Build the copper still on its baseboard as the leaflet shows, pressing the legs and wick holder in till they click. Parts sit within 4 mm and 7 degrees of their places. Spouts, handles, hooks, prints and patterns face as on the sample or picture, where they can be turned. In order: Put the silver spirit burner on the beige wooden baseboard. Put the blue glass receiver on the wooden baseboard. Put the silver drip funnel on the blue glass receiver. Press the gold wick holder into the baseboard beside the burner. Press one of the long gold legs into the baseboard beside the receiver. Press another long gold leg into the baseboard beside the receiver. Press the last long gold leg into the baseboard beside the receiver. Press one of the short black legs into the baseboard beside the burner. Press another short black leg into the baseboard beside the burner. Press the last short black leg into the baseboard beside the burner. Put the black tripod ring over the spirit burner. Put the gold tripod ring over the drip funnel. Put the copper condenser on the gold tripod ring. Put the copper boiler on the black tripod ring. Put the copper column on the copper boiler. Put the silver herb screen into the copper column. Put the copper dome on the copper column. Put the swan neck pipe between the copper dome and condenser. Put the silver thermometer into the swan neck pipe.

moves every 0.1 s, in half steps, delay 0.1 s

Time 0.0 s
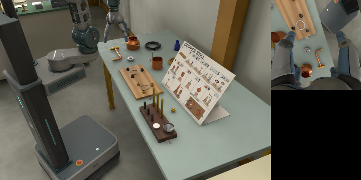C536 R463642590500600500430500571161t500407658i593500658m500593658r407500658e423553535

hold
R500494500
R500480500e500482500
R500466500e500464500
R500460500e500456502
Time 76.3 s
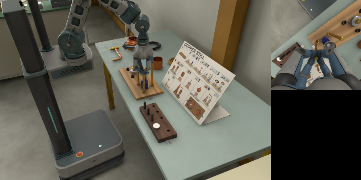C536 R503658508501600500587499550005t500489657i512500656m500512657r488500657e444550509

R501520504
R500520500
R500520500
R498522500
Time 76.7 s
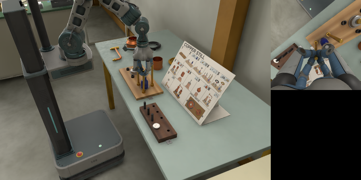C536 R503663509501600500587499550005t500489657i512500656m500512657r488500657e447551510

R500522500e507512496
R498528499
R504528499
hold
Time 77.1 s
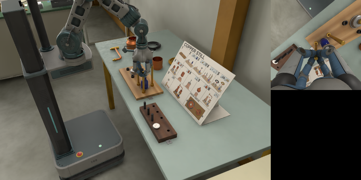C536 R502664509502600500587498550004t500489656i512500656m500512657r489500657e447552509

hold
R504512499
R504498499
R504496499
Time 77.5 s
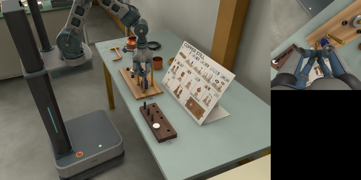C536 R502664509501600500587499550004t500489656i512500656m500512657r489500657e447552509

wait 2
R504498499t500514492i480500488m500478487r522500487
R504500499t500501500i499500500m500501500r499500500
Rt500498500i502500500m500502500r498500500
Rt500496500i504500500m500504500r496500500
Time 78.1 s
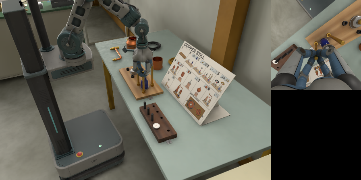C536 R502664509501600500587499550007t500487657i513500657m500514658r487500658e447552509

Rt500491499i509500499m500509499r491500499
Rt500490500i510500500m500509500r490500500
Rm500507500r493500500
Rt500497501i503500501
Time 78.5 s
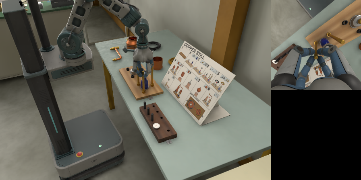C536 R503664509501600500587499550026t500477657i523500657m500522657r478500657e447552509

R500494500
R500470500t500501500i499500500
R499446494500498500500t500501500i499500500
R499450463500490500500m500499500
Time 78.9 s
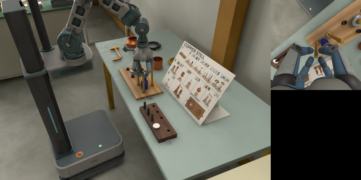C536 R503660509501600500587499550028t500477657i524500657m500523658r477500657e443550509

R499472428500484500500
R499500403500476500500
R500520397498472500500
R500534399498470500500
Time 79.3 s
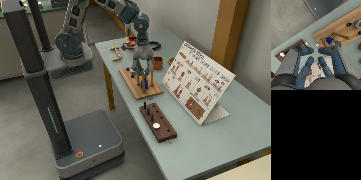C536 R502655493501600500579499562026t500477657i523500657m500523657r477500657e443551502

R501544403500472500500
R499556420500472500500
R500564440498476500500
R500562467498480500500e524536473
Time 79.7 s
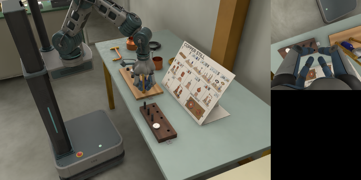C536 R502666474500600501564499576026t500477657i523500657m500522657r477500657e449558493

R501552487498486499500
R499532496500492498500
hold
hold
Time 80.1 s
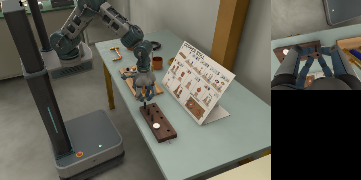C536 R503675471500600500557499582026t500477657i523500657m500522657r477500657e451562490

R499498502
R499504502
R500526502
R500548502
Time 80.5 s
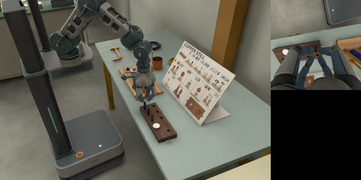C536 R502676471501600500557499582026t500477657i523500657m500522657r477500657e452563490

R500552502
R500542500498500500500
R498522500
R500508500
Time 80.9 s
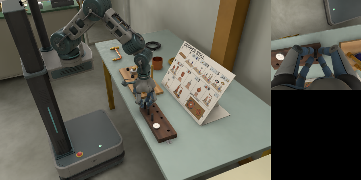C536 R502686471500600500557500582026t500477657i523500657m500522657r477500657e457567489

R500500500
hold
Rt500505500i495500500m500495500r505500500
hold
Rt500505500i495500500m500495500
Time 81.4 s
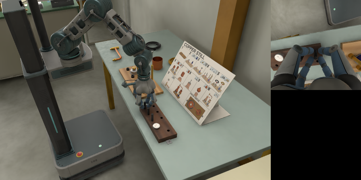C536 R502686471500600500557500582022t500479658i521500657m500521658r479500657e457567489

Rt500505500i495500500m500495500r505500500
Rt500505500i495500500m500495500r505500500
Rt500505500i495500500m500495500r505500500
Rt500505500i495500500m500495500r505500500
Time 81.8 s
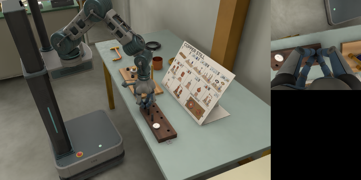C536 R502686471500600500557500582011t500486658i515500657m500515658r485500657e457567489

Rt500501500i495500500m500499500r501500500
Rt500505497i493500496m500492496r507500496
Rt500516491i478500486m500476485r523500486
Rt500521486i471500479m500469478r531500479
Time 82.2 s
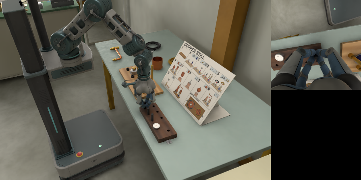C536 R502686471500600500557500582008t500487658i513500658m500514658r486500658e457567489

Rt500520488m500470480
Ri473500481r528500481
hold
hold
R500468500
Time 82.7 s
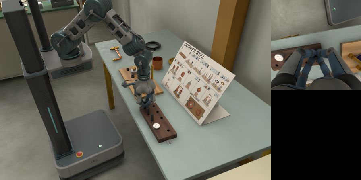C536 R502686471500600500557500582005t500488657i512500657m500512657r487500657e457567489

R499434502
R492410516t500520488i471500480m500469478r530500479
R483404533
R473418558t500522485i468500476m500466474r533500475
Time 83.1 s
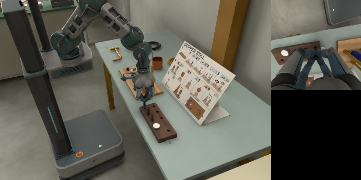C536 R501672473501600499557500582005t500489657i512500657m500512657r487500657e448558494

R460440580t500525483i465500472m500463470r536500471e438458542
R453464594t500526482i463500470m500461468r538500469e440468541
R450482599m500461469r538500470
R451494603
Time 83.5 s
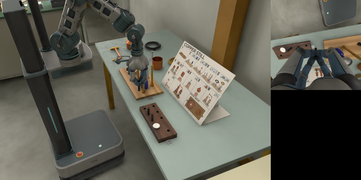C536 R493660490501600499557500582005t500489657i511500657m500512657r488500657e435550503

R455500604
R458502605
R464504607
R471504610
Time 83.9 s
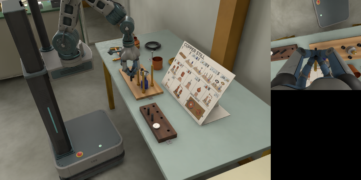C536 R482660515501600499557500582005t500489657i511500657m500512657r488500657e429546510

R476502611
R482502611
R488502612
R492504613
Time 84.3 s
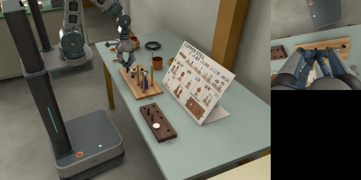C536 R479661536501600499557500582005t500489657i511500657m500512657r488500657e431545518

R496504612
R500512611e536514553
R501522607
R498538593
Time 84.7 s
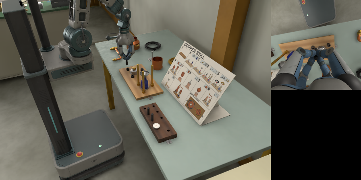C536 R478663560500600499557501582005t500489657i511500657m500512657r488500657e439548529

R500554576
R501558545
R500552516
R500532502
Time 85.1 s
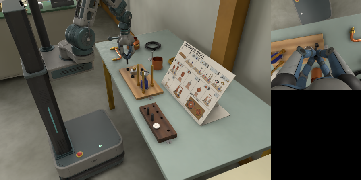C536 R478674574500600499557501582005t500489657i511500657m500512657r488500657e448553542

hold
Rt500523485i466500473m499464472r535500473
Rt500518489i473500481m499471480r528500481
R500502500m499471480
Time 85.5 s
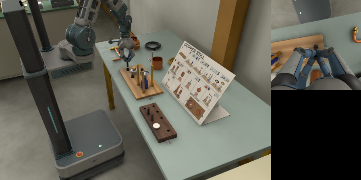C536 R478676574500600499557500582005t500489657i511500657m500512657r488500657e449553542

R500510500m499471480
R502520500502500500500m499471480
R501524498
R500522498
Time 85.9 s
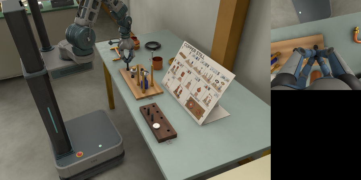C536 R478679574500600500557500582005t500488657i512500657m500512657r488500657e450555544

R500520500
R500522500
R500520500
R500524498t500519488i471500479m499469478r530500479
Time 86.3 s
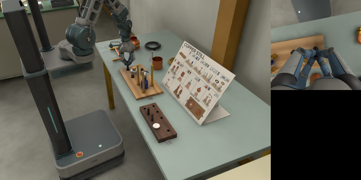C536 R478683574501600501557499582005t500489657i511500657m500512657r488500657e452557546

R502524500t500522486i468500476m500466475r533500476
Rt500525483i465500472m500463471r536500472
Rt500526482i463500470m500462469r537500470
hold
R502520500
R502508500
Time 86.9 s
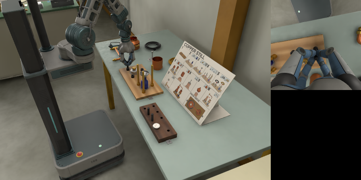C536 R478683574501600501557499582004t500489656i511500656m500512657r488500656e452557546

R502498500
R502496500
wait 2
R500498500t500520487i471500479m500470478r530500479
Rt500507496i489500494m500489494r511500494
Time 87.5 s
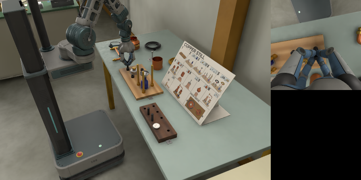C536 R478683574501600500557499582006t500488656i512500657m500513657r487500657e452556546

R502500500t500499500i501500500m500501500r499500500
Rt500497500i503500500m500503500r497500500
Rt500495500i505500500m500505500r495500500
Rt500491500i509500500m500509500r491500500
Rt500491500i510500500
Rt500495500i506500500
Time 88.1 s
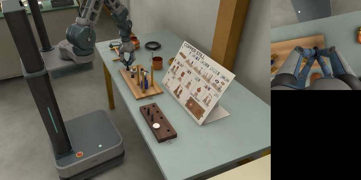C536 R478683574501600500557499582020t500481657i519500657m500519657r481500657e452556546

R498494500t500498500m500502500
R498470500t500500501
R499444494i500500501
R495432470
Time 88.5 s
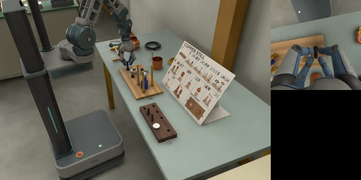C536 R478679574501600501557499582027t500477657i523500657m500523657r477500657e449553542

R492434442
R486456417498498500500
R484480401
R483496395500498502500e454492437
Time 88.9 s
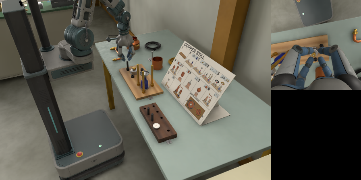C536 R476667560501600500557499582027t500477658i523500658m500523657r477500657e439547527

R484500393500498502500e455500443
R484504393498498500500e460498452
R489504396498498500500e463502458
R497504394500498500500e467504459
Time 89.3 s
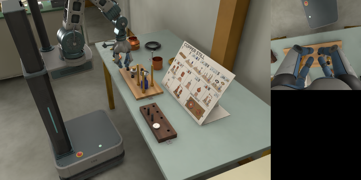C536 R473667537500600500555499583027t500477658i523500658m500523657r477500657e430547516

R503504392500498500500
R511504394
R520504396498498500500
R528504396
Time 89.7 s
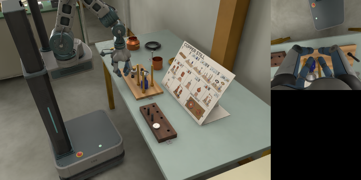C536 R474668515500600501554499584027t500477658i523500658m500523657r477500657e428548508

R538504400498498499500
R545506405
R552504407498498500500
R558504410500498500500
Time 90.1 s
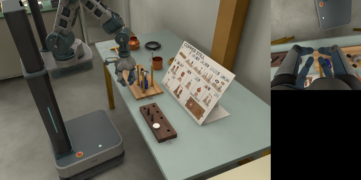C536 R482669493500600500553500585027t500477658i523500658m500523657r477500657e435552500

R563504413500498498500
R564504415498498499500
R564504416498498499500
R561506421
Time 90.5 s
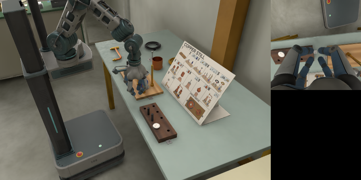C536 R495670474500600501551500586027t500477658i523500658m500523657r477500657e446559492

R555510429498498499500
R541518449
R527526467
R513518485500500500500
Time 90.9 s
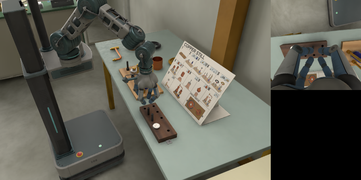C536 R506673461500600500550500586027t500477658i523500658m500523657r477500657e454566486

hold
hold
hold
R498526500e501516496
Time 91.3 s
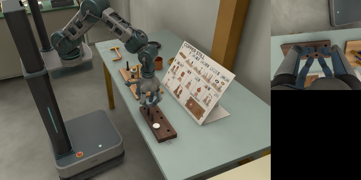C536 R507675460500600500550500586027t500477658i523500658m500523657r477500657e455567485

R498552500
R500556500
R500542500
R500522500
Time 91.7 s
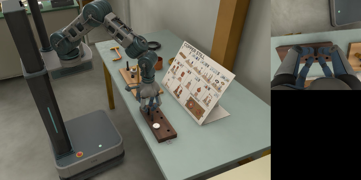C536 R507684460500600500550500586027t500477658i523500658m500523657r477500657e458572484

hold
R500500500
hold
Rt500505500i494500500m500495500r504500500
hold
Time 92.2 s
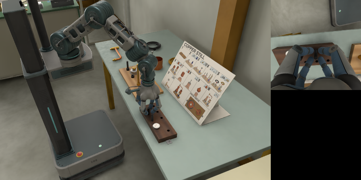C536 R506686460500600500550500586025t500478658i523500658m500522657r477500657e458573483

Rt500505500i494500500
Rt500505500i494500499m500495500r504500500
Rt500505500i494500499m500495500r504500500
Rt500505500i494500500m500495500r504500500
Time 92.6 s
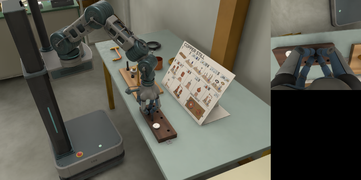C536 R506686460500600500550500586013t500485658i515500657m500516657r482500657e458573483

Rt500505500i495500500m500495500r504500500
Rt500501500i498500500m500499500r504500500
Ri501500499r502500500
Rt500511494i484500491m500484491r514500492
Rt500521487i470500480m500470480r527500482
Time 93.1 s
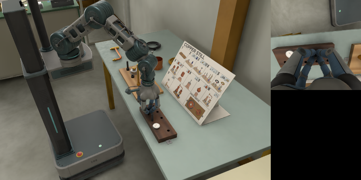C536 R506686460500600500550500586009t500486658i513500658m500515658r485500658e458573483

Rt500521487i469500480m500470480r528500481
Ri471500481
Ri472500481
hold
